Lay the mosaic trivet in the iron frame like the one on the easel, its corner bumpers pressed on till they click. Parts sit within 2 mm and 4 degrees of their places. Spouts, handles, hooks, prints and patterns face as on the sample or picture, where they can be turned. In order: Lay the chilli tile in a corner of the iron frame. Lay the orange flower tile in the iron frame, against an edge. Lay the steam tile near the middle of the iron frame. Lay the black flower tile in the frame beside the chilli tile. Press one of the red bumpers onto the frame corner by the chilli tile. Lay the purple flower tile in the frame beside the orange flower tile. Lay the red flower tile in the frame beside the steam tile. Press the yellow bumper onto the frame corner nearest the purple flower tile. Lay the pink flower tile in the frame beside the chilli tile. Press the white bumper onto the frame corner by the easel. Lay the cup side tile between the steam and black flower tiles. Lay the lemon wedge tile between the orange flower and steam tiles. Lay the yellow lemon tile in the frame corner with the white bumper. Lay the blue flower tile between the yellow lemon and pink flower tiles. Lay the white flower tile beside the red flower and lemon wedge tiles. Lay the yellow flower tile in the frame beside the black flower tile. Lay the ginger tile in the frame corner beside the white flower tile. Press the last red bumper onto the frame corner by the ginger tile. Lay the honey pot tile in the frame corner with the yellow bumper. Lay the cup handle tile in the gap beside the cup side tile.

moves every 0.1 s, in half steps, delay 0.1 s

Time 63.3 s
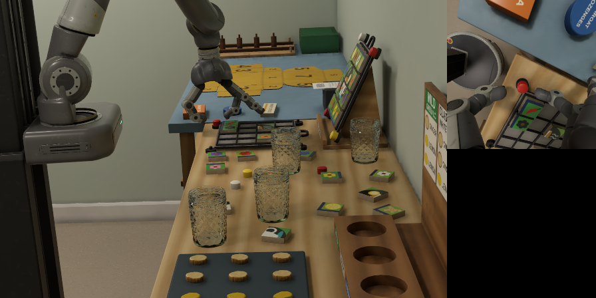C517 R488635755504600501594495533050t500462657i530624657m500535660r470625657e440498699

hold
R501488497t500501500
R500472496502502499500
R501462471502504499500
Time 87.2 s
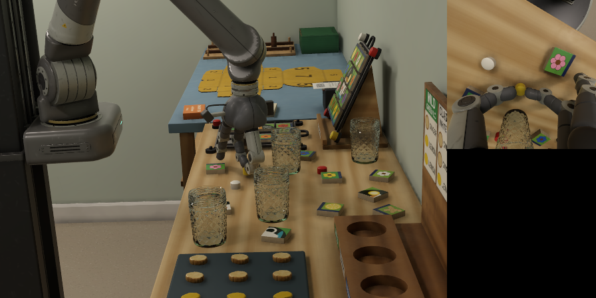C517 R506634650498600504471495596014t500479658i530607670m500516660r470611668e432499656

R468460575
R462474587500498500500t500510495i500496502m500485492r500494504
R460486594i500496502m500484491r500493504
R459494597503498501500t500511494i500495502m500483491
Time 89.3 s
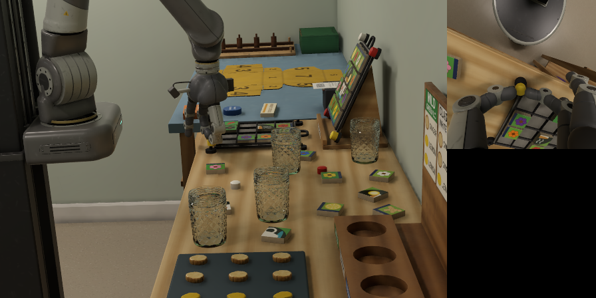C517 R485634699498600505468495594014t500479658i530595676m500516660r470595676e423492678

R500516500
R500514500
R502510499
hold
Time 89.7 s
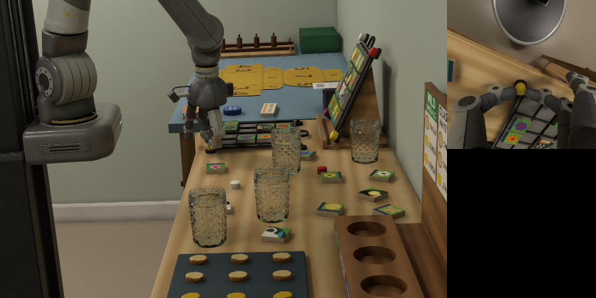C517 R485636699498600505468495594014t500479658i530595676m500517660r470595676e425492677

hold
hold
R503512501t500516491i500501500m500474484r500502499
R503518501t500521488m500467478r500501500
R503524501t500521488i500499500m500466477
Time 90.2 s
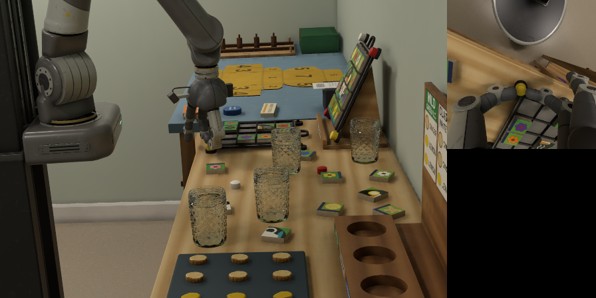C517 R485637699499600505468495594014t500480657i530597675m500517659r470596675e425492677

R503530501r500499501
R503536501
R503538501
hold
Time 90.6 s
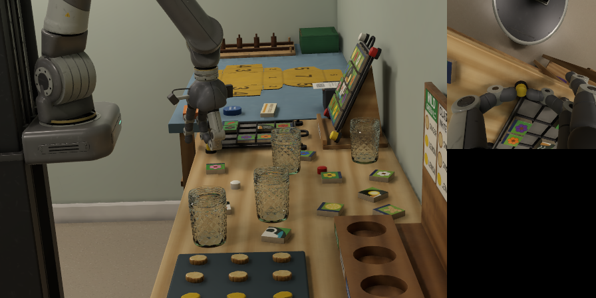C517 R485638699499600505468495594016t500480654i530595676m500519657r470595676e427493676

Rt500520491i500500501m500465481r500499500
hold
hold
R501520502t500517495i500499500m500469486
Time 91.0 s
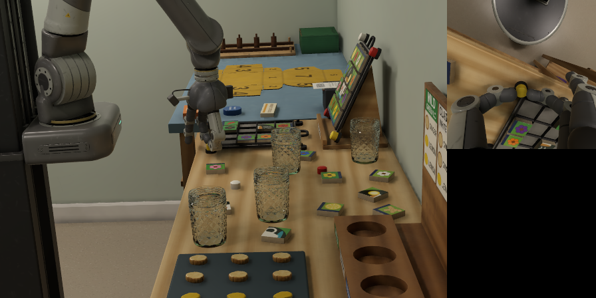C517 R485638699499600505468495594016t500480653i530595676m500519656r470594676e427493676

R501506502t500515496m500472489
R503496501t500514496m500474490
R503488501t500512496m500478491
R503490501t500510496i500502499m500482491r500502499
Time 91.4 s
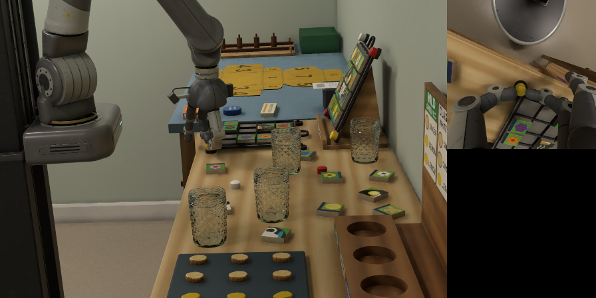C517 R485636699498600505468494594013t500479658i530594676m500516661r470594676e424492677

Rt500508495i500504498m500486492r500504498
Rt500506496i500507497m500490494r500507497
Rt500504497i500509495m500494496r500509495
Rt500503498i500511494r500511494
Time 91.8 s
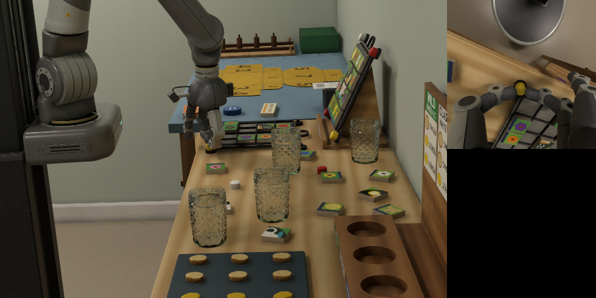C517 R485636699498600505468494594013t500479658i530601673m500516661r470601673e424492677

Rt500504498i500510494r500510494
Rt500504497m500493495
Rt500506497m500491495
Rt500505497i500501500m500493496r500501500
Rt500502499i500499501m500497499r500499501
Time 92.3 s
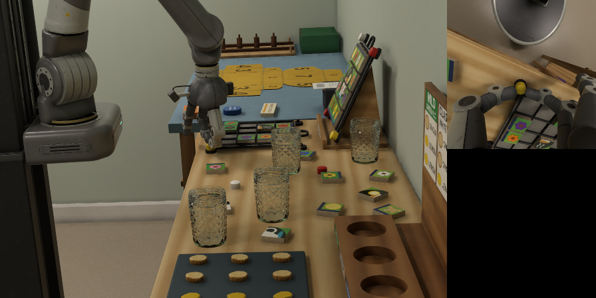C517 R485636699498600505468495594014t500479658i530611668m500516661r470611668e424492677

Rt500499500m500501500
Rt500497500m500502500
Rt500496500m500504500
Rt500491500i500505496m500510500r500505496
Rt500485501i500510493m500517499r500510493
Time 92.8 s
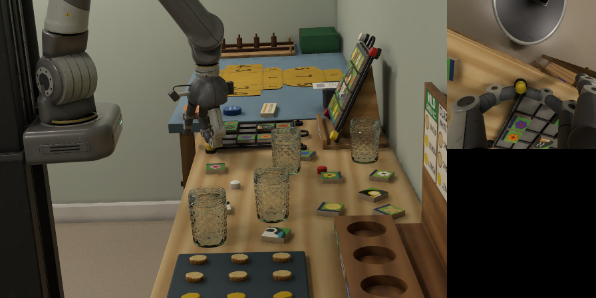C517 R485636699498600505468495594022t500475658i530610668m500521661r470611668e424492678

Rt500488500i500511492m500514499r500511491
Ri500509493r500509493
hold
Ri500504497r500503497
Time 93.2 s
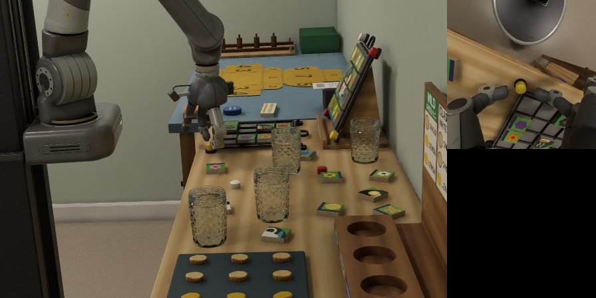C517 R485636699498600505468495594047t500464658i530622659m500534660r470623658e424492678

Rr500501499
R500498500r500502498
R500486500r500503497
R500474496r500504496
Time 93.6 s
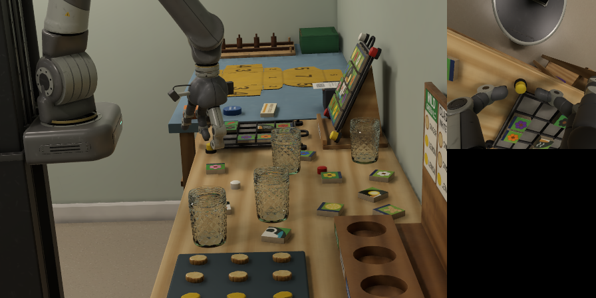C517 R485634699498600505467495594048t500463658i530625657m500535660r470622659e423492679

R502466475499506498500
R505464452500512500500
R505472428500518500500
R507484412500522500500
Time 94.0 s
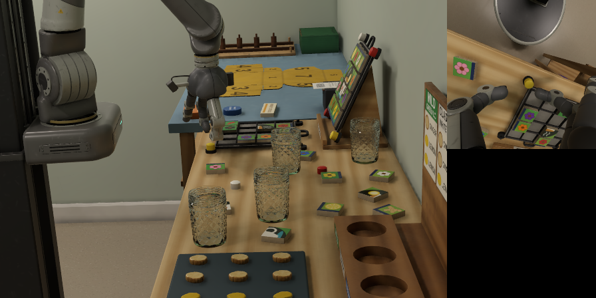C517 R486627690499600505475495597048t500463658i530625657m500535660r470622660e415490684

R508494405500524500500
R508500405499524503500
R508508409498522501500
R507516421498518501500e516508452
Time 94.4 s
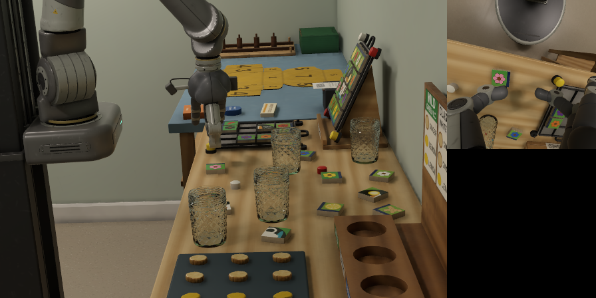C517 R488627669500600506493494600048t500463658i530625657m500535660r470622660e417491678

R503520448498512501500e516508456
R503522472497506499500
R501514493497502499500
hold
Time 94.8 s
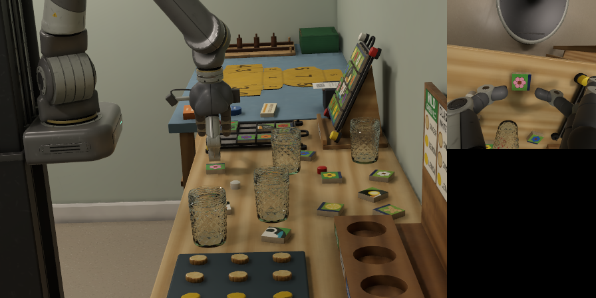C517 R489631661500600505499495600048t500463658i530625657m500535660r470622660e420492670

hold
R500500500500500500500
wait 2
R500506500
R501516502
